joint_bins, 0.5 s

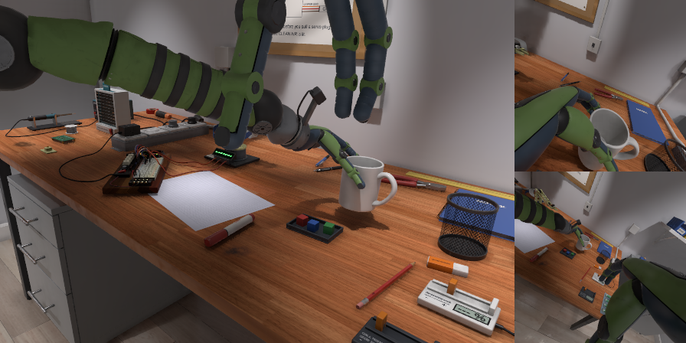R joints 17 -20 11 118 -13 43 -6, 448 -360 1064, 0 0 -100, 100 0 0, 118, tips 15 -28 141, 23 110 144, 6 110 144. L joints -34 73 -21 49 -37 13 107, 903 -189 860, 38 -66 -64, -87 -50 0, 83, tips 14 8 144, 23 -90 144, 6 -90 144. Torso joints 310. Camera 240 -502 1110, 71 62 -33, 67 -75 2

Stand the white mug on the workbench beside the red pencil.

128 128 128 128 128 128 128 255 128 128 128 128 128 128 128 128 128 119 109 126 170 123 99 123 147 129 129 128 127 129 127 128 128 128 128
